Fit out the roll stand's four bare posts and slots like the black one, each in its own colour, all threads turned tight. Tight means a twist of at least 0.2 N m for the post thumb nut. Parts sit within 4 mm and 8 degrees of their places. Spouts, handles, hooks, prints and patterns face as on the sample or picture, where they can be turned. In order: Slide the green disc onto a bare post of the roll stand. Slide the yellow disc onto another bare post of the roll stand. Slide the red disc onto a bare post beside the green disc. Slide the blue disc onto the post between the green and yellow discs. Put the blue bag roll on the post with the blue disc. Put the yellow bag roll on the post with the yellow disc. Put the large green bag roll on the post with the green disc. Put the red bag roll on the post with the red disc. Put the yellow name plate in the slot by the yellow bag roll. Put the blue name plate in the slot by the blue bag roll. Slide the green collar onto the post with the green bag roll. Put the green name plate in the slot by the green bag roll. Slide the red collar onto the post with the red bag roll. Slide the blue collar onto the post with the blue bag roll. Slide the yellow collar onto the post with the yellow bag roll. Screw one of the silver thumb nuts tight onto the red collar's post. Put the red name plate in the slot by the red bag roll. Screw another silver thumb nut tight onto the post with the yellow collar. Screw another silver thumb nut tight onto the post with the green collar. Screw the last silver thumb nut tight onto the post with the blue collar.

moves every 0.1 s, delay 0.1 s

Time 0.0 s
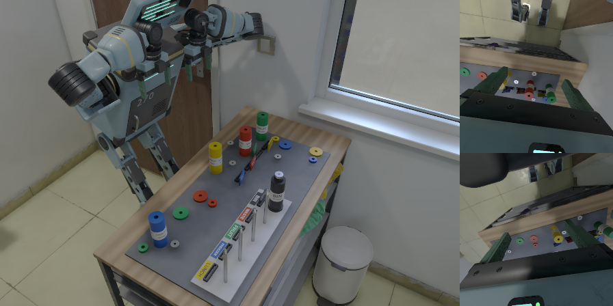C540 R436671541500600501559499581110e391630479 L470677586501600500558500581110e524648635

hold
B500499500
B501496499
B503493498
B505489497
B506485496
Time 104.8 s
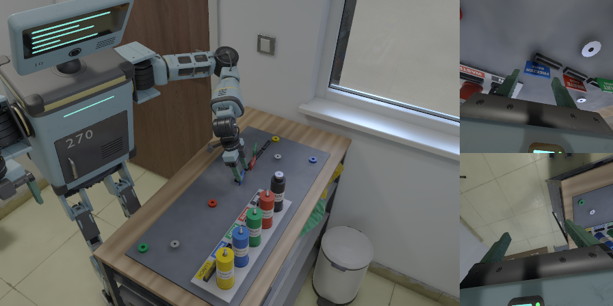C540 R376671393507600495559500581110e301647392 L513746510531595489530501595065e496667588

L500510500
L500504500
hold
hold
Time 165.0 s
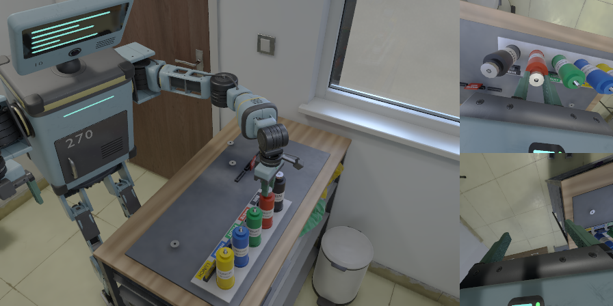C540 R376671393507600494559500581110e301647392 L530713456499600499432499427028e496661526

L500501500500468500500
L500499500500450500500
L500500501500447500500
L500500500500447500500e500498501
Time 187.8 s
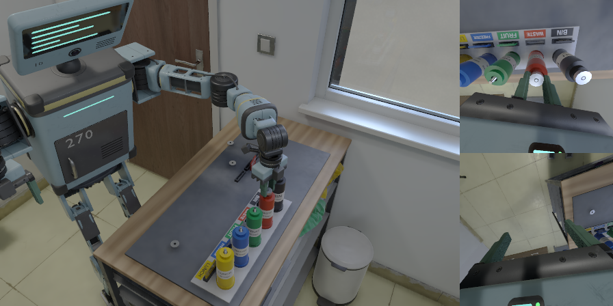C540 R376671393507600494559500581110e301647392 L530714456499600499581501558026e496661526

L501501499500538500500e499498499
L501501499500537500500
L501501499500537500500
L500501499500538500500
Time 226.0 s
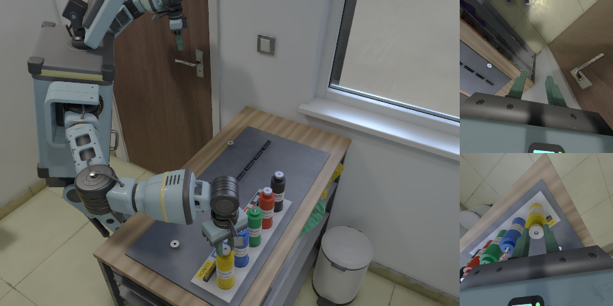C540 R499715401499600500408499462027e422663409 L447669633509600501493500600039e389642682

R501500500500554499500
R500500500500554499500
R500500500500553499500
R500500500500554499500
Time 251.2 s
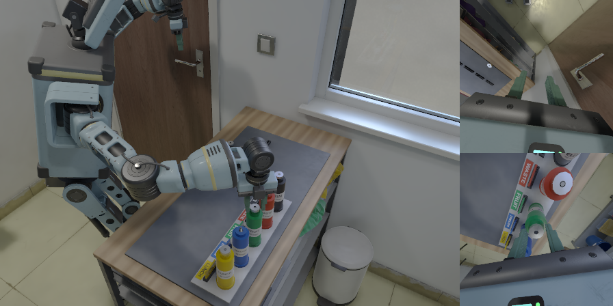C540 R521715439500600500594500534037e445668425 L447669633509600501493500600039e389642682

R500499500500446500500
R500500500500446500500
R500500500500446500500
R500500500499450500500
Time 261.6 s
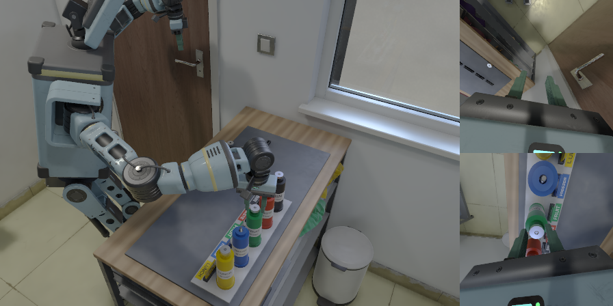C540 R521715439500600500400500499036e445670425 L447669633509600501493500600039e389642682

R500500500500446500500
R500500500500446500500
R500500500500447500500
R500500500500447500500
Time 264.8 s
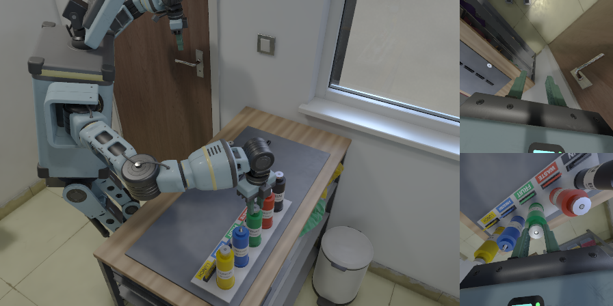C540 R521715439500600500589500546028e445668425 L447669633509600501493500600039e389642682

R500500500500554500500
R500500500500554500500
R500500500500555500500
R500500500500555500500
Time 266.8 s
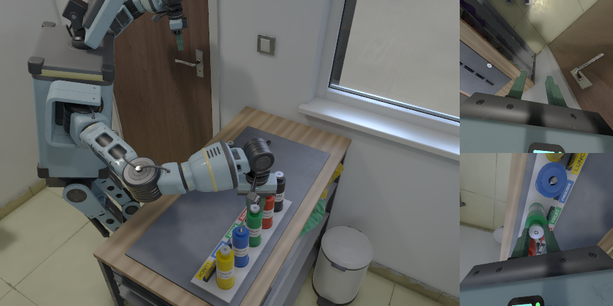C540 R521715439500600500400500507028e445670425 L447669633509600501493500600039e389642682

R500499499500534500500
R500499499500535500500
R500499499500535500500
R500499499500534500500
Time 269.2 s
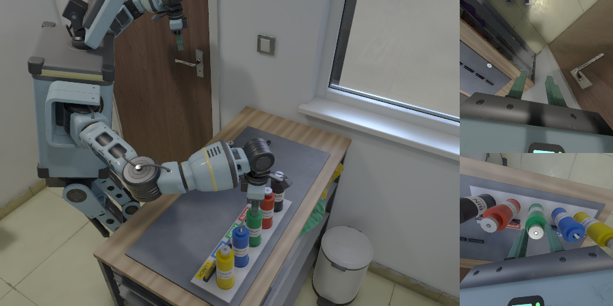C540 R521715439500600500497500400036e445669425 L447669633509600501493500600039e389642682

R500500500500446500500
R500500500500447500500
R500500500500446500500e499495499
R500500500500446500500
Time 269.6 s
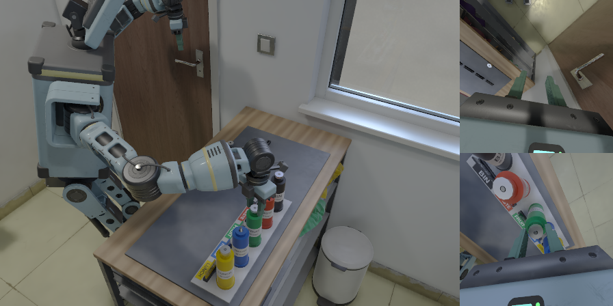C540 R521715439499600500578500437036e445668425 L447669633509600501493500600039e389642682

R500499500500446500500
R499500501500447500500
R500500501500446500500
R500500500500446500500
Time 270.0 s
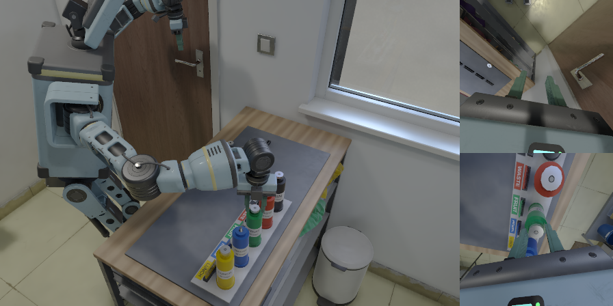C540 R521715439500600500600500504036e445668425 L447669633509600501493500600039e389642682

R500500500500447500500
R500500500500446500500
R500500500500446500500
R500500500500447500500
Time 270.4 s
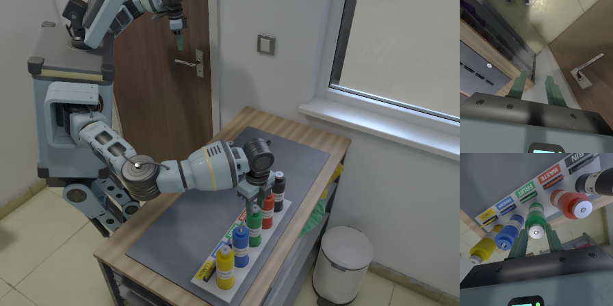C540 R521715439500600500557500582036e445668425 L447669633509600501493500600039e389642682

R500500500500453500482
R500500500500484500500
R500500500500519500500
R500500500500535500500
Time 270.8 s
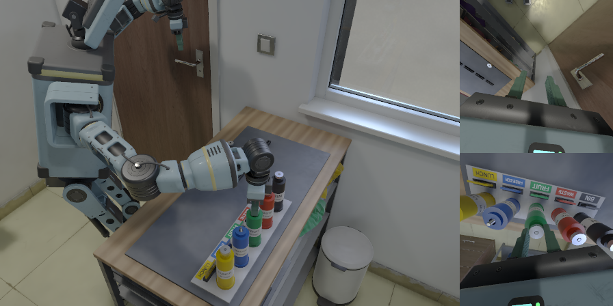C540 R521715439500600500519500598028e445668425 L447669633509600501492500600039e389642682

R500500500500538500500
R500500500500538500500
R500500500500538500500
R500500500500538500500
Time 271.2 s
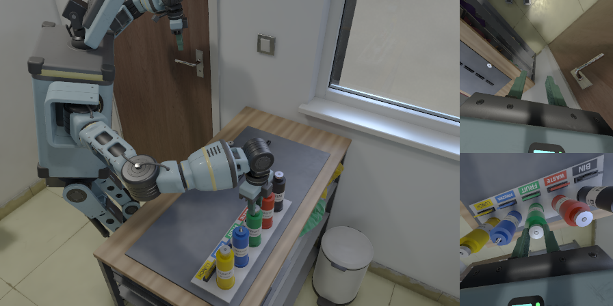C540 R521715439500600500563500577027e445668425 L447669633509600501492500600039e389642682

R500500500500537500500e501497500
R500500500500537500500
R500500499500538500500
R500500500500538500500
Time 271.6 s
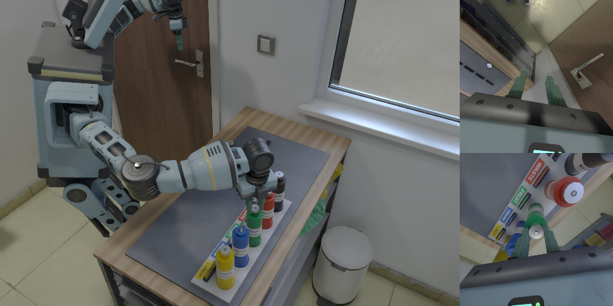C540 R521715439500600500597500524027e445668425 L447669633509600501493500600039e389642682

R500500500500537500500
R500500500500537500500
R500500500500538500500
R500500500500538500500
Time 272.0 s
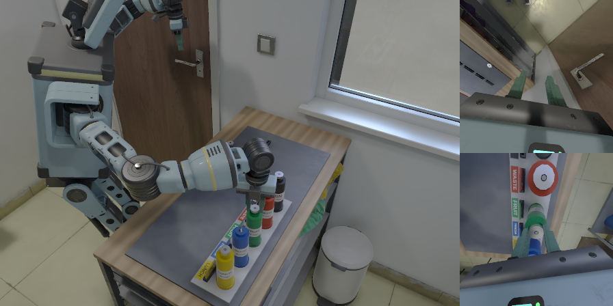C540 R521715439500600500594500467027e445668425 L447669633509600501492500600039e389642682

R500500500500538500500
R500500500500538500500
R500500500500537500500
R500500500500528500500
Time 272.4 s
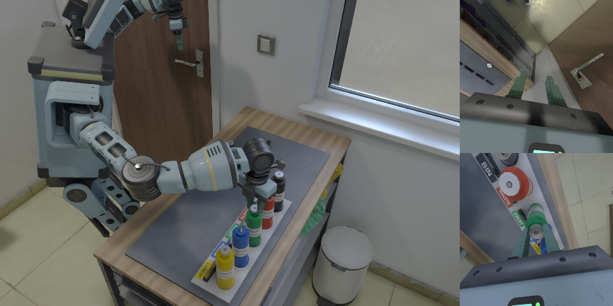C540 R521715439500600500563500422027e445669425 L447669632509600501492500600039e389642682

R500500500500493500500
hold
hold
hold
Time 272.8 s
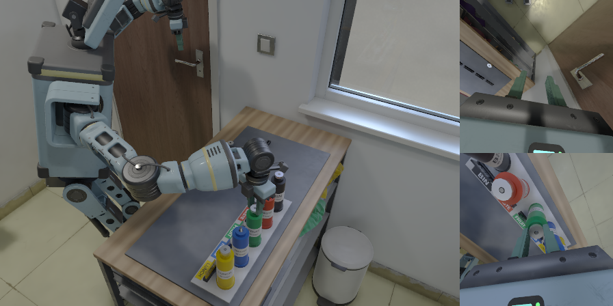C540 R521715439500600500562500421027e445669425 L447669633509600501493500600039e389642682

hold
R500500500500498500512
hold
hold
hold
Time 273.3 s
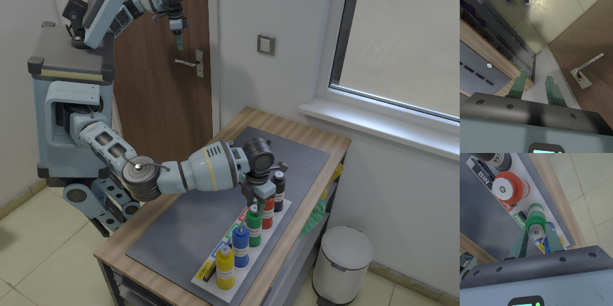C540 R521715439500600500563500422039e445669425 L447669633509600501493500600039e389642682

R500498500
R500490500
R500481502
R499473509500498500503
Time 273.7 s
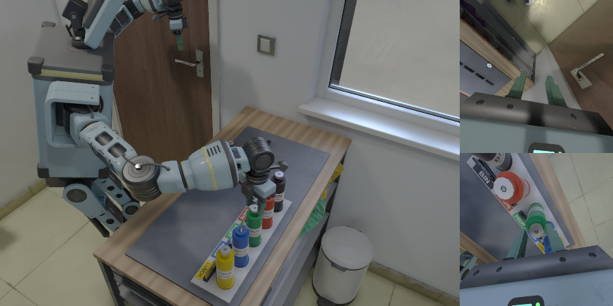C540 R521712439500600500563500422039e445668425 L447669632509600501493500600039e389642682

R497473519500497500500
R495488533500497500500
R494505544500497500500
R493514548500496500500
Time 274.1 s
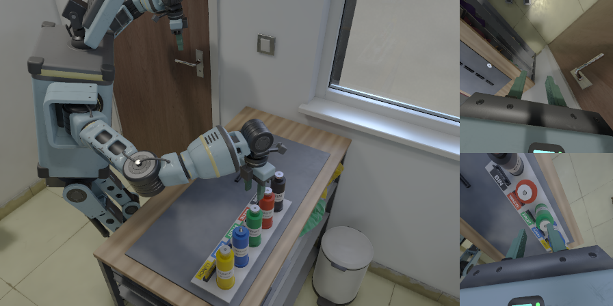C540 R519705450500600500566500425042e447667427 L447669633509600501492500600039e389642682

R493515548500496500500
R493516547500497501500
R493516547501497501500
R493516548501497500500
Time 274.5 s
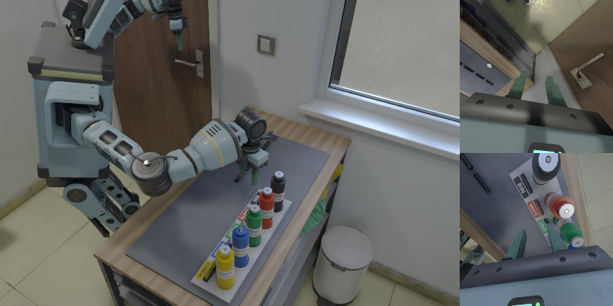C540 R516712471499600499570500429042e452671432 L447669633509600501492500600039e389642682

R493516548500497500500
R493516547500497500500
R494516548500497500500
R494516548500497500500e514507525
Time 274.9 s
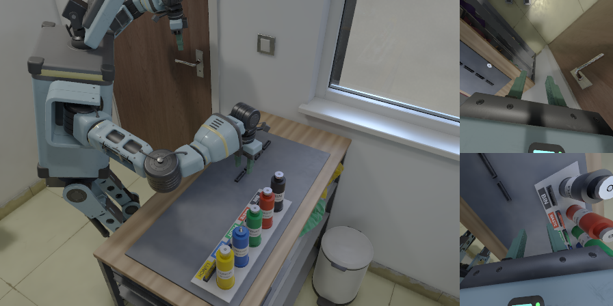C540 R513719492500600499574500432042e457676442 L447669633509600501492500600039e389642682

R493516548500497500500
R493516547501497500500
R493516547501496500500
R493516548500496500500
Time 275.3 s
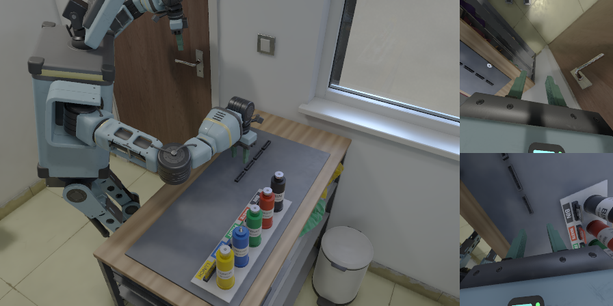C540 R510725511500600499576500435042e462678451 L447669633509600501492500600039e389642682

R493516548500497500500
R493516548500497500500
R494516547500497500500
R493516547501497500500
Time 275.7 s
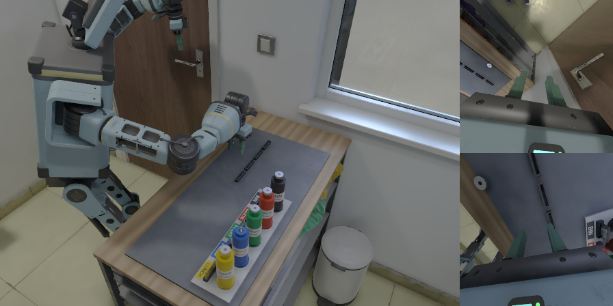C540 R506733535499600499580500440042e467683471 L447669633509600501492500600039e389642682

R493515547501497499500
R493515547500497499500
R493516547500497500500
R494518543500497500500
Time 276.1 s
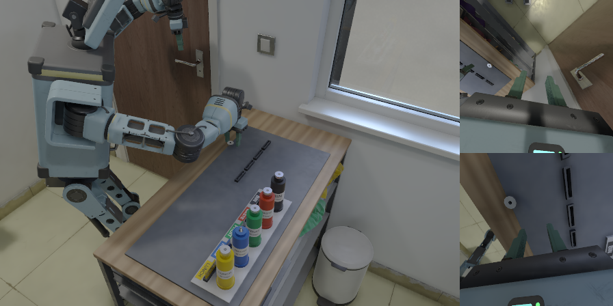C540 R503740556500600499583500444042e467686490 L447669632509600501492500600039e389642682

R495518536500497500500
R497517522
R499514509501499499500
R500509501
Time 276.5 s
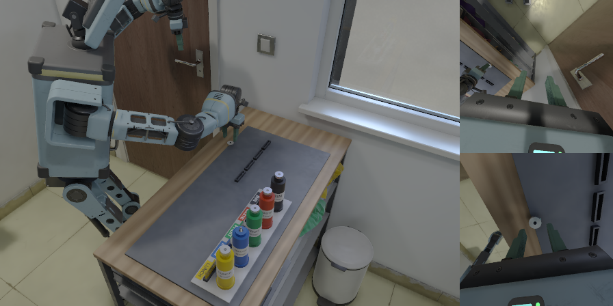C540 R501747569500600499584500446042e465688501 L447669633509600501492500600039e389642682

hold
hold
R500500501
R500505501
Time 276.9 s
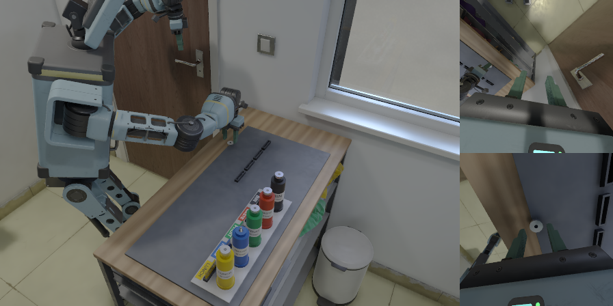C540 R501749569500600500585500447042e465688501 L447669633509600501493500600039e389642682

R501511501
R501513501500501500500
R500511501
R500507500
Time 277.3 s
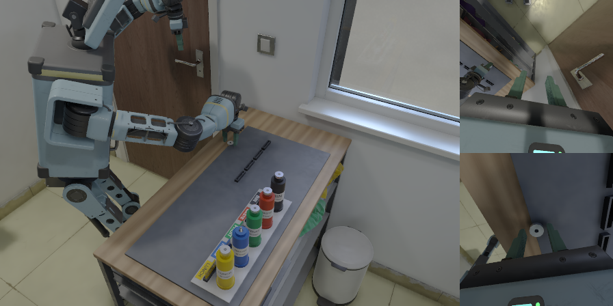C540 R501754569500600500584500446042e464690502 L447669633509600501492500600039e389642682

hold
hold
R500500500500500500481
hold
hold
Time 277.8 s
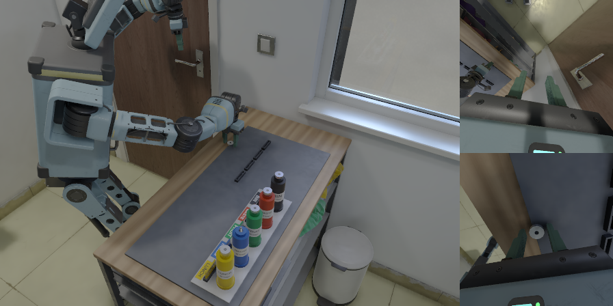C540 R501754569500600500584500446035e463691502 L447669633509600501492500600039e389642682

hold
R500499500
R500492498500498500494
R501485494500495500500
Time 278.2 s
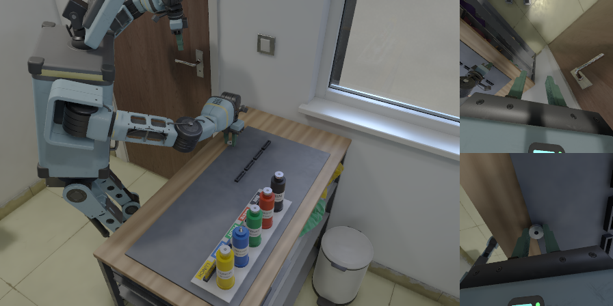C540 R501753569500600500585500447027e464690502 L447669633509600501492500600039e389642682

R501481480500492500500
R501480464500489500500
R502480454500487501500
R503482451500486501500
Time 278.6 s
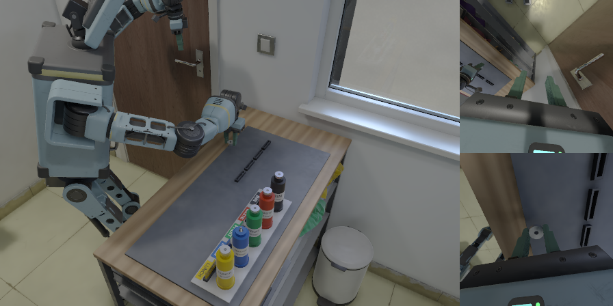C540 R502745556501600500592500461027e467687486 L447669632509600501493500600039e389642682

R502483449500486501500
R502483450500486500500
R502483450499486500500
R503483449499486501500
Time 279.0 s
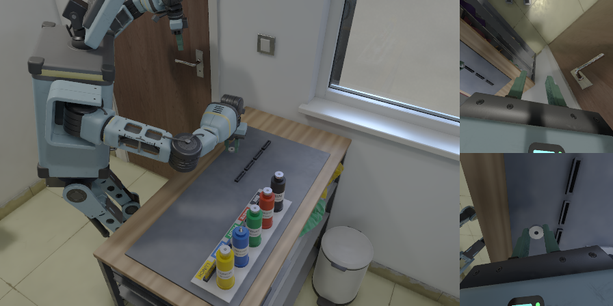C540 R503737533501600500598499482027e466683465 L447669633509600501493500600039e389642682

R503482450500486501500
R502482450500486500500
R502483450500486500500
R502483450500486500500
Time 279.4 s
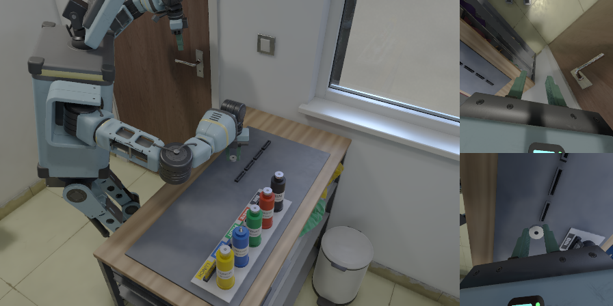C540 R505729511500600500600500504027e460678447 L447669633509600501493500600039e389642682

R503483450499485500500
R503483450499485501500
R503482450500486501500
R502483451500486500500
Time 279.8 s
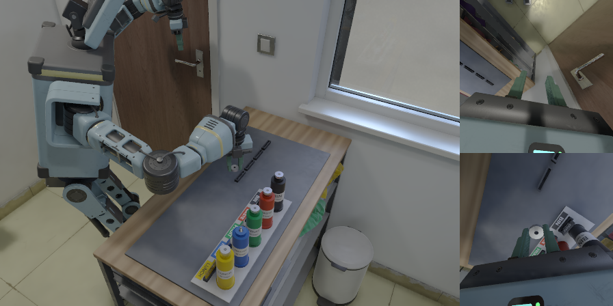C540 R506721489500600500597500526027e452672433 L447669633509600501493500600039e389642682

R502483450500486500500
R503483450500486500500
R503482450499486500500
R502483450499486500500
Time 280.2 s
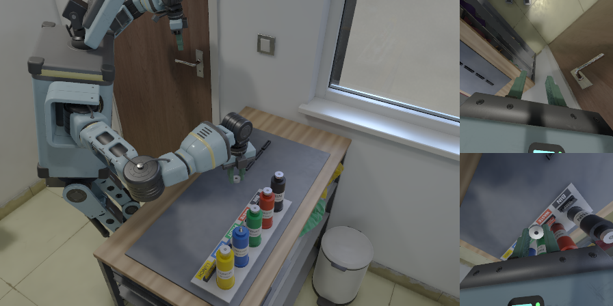C540 R507715469500600501590500543027e445669425 L447669632509600501493500600039e389642682

R502483450500486500500
R502483450500485500500
R503482450499485500500
R503483450499486500500
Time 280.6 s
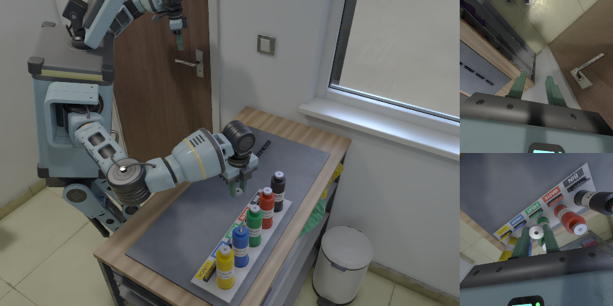C540 R508706444500600500577500564027e437665418 L447669632509600501493500600039e389642682

R503485451500485500500
R502489452500484500500
R502503461499484500500
R502518472499485500500
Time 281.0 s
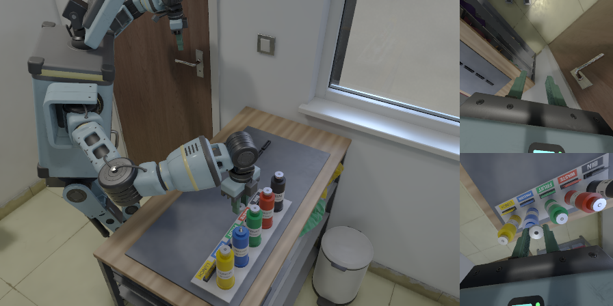C540 R509702424499600501560500580027e434663416 L447669632509600501493500600039e389642682

R501523486499490500500
R500519496500495499500
R500510500500497500500
R500503500500499500500
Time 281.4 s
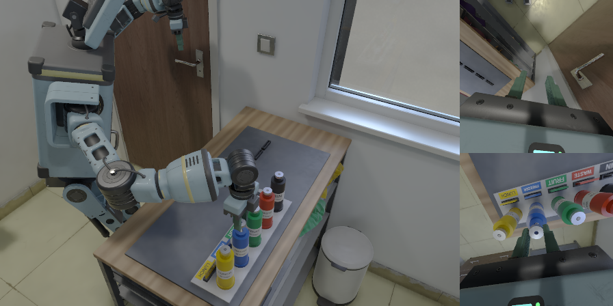C540 R510710420500600500551500586027e433665415 L447669632509600501493500600039e389642682

hold
hold
R500502500
R501504500
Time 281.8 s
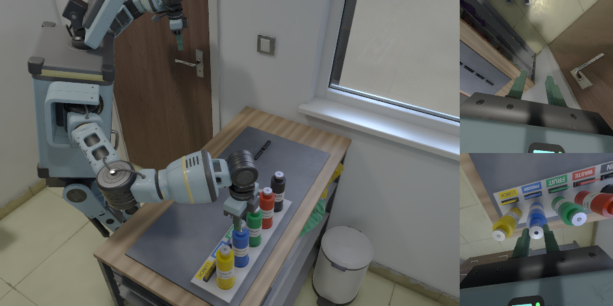C540 R510711420500600500551500586027e433665415 L447669633509600501492500600039e389642682

R501505500
R500505501
hold
R500501500
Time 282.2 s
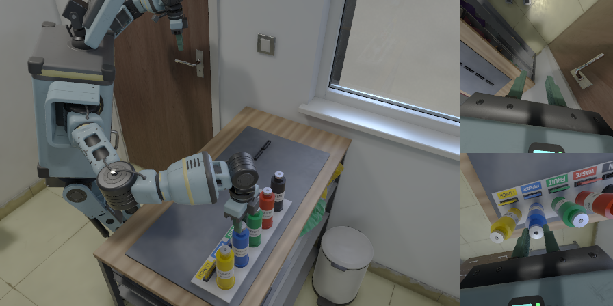C540 R510713420500600500551500586027e433665415 L447669633509600501493500600039e389642682

hold
R500500500
R500500500500501500490
R500502500500508500500
R500504500500515500500
